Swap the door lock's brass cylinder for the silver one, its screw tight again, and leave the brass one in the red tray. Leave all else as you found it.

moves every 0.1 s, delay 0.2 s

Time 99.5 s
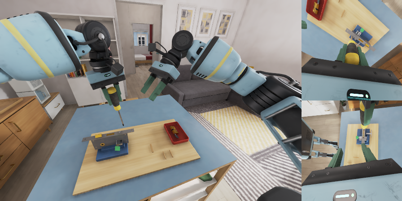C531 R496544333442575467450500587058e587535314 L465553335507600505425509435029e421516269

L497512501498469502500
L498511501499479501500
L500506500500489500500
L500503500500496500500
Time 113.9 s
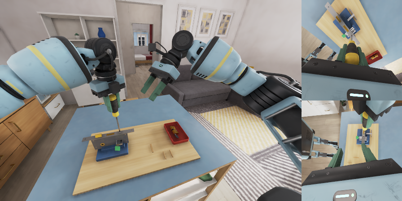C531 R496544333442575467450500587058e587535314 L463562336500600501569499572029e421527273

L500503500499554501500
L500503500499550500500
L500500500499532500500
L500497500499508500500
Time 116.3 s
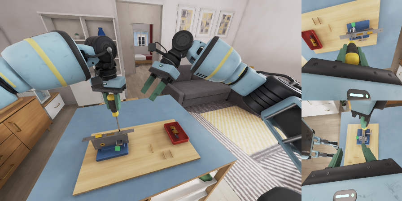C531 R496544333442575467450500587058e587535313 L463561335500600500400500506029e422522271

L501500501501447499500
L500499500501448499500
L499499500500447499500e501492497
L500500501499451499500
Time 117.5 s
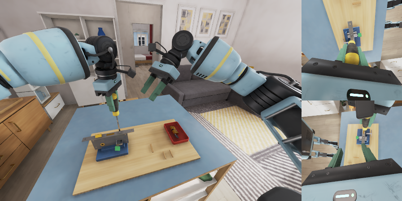C531 R496544333442575467450500587058e587535313 L463561335500600501486501401029e423517270

L500503499500542500500
L500503500499552500500
L500503500499554501500
L500503499500554501500
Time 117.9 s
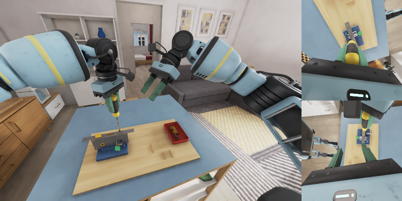C531 R496544333442575467450500587058e587535314 L463562335500600501456501410029e422519271

L499503499500553500500
L499503500499554500500
L499503500499555500500
L499503500499554500500
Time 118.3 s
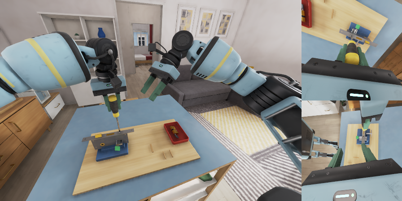C531 R496544333442575467450500587058e587535314 L463562335500600501405500470029e421521271

L499503500499553500500
L499503500499553500500
L499503500500554500500
L499503500499554500500
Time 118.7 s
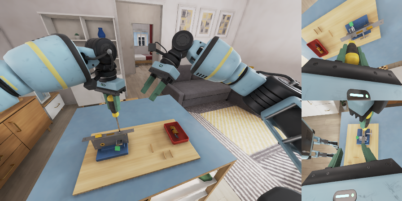C531 R496544333442575467450500587058e587535314 L463562335500600501412500548029e421524272

L500503500499554501500
L500503500499554501500e501500500
L500503500499554500500
L499503501499554500500
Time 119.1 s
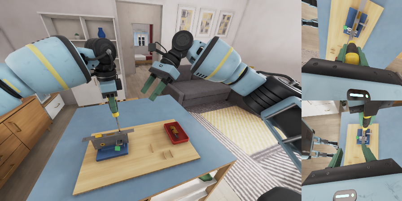C531 R496544333442575467450500587058e587535314 L462562335500600501465499594029e421525273

L500503501499554501500
L500503500499554501500
L500503500499553501500
L500503500499553500500
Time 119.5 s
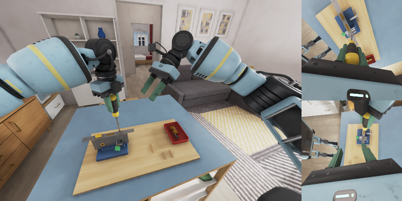C531 R496544333442575467450500587058e587535314 L463562336500600501553499585029e421526273

L500503500499554500500
L500503500499554501500
L501503500499550501500
L500500500499532500500
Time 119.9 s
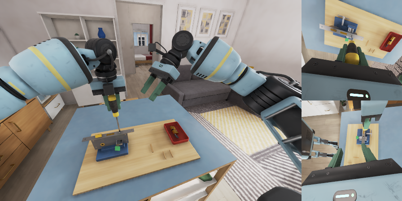C531 R496544333442575467450500587058e587535314 L463562336500600501595499531029e421527273

L500497500499508500500
L500496500500480500500
L500497499500458500500
L499499499500449500500
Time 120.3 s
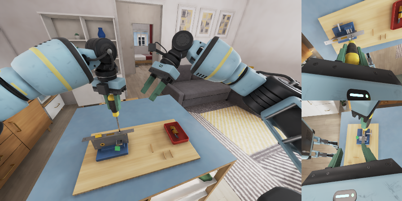C531 R496544333442575467450500587058e587535313 L463562336501600500597500474029e422528274

L499500500500447499500
L499500500500447499500
L499500499500446500500
L500499499500447500500
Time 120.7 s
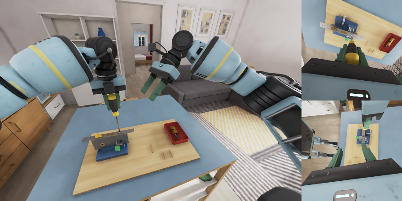C531 R496544333442575467450500587058e587535313 L463561336500600500590500544029e422527273

L500499499500447499500e499493498
L500500499500447499500
L500500499500447500500
L500500499500447500500
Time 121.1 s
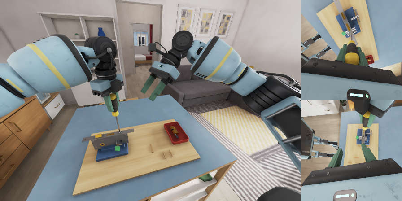C531 R496544333442575467450500587058e587535313 L462561335500600500540500592029e422525273

L501500500500447499500
L500500500500447499500
L500500500500447500500
L501499500500446500500
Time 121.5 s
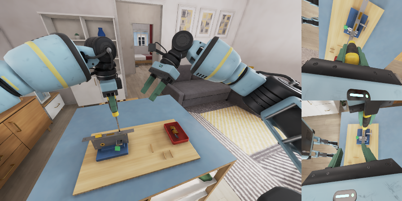C531 R496544333442575467450500587058e587535313 L463562335500600500461500592029e421524272

L501499500500447500500
L501499500500447500500
L501500500500447500500
L501500500500447500500
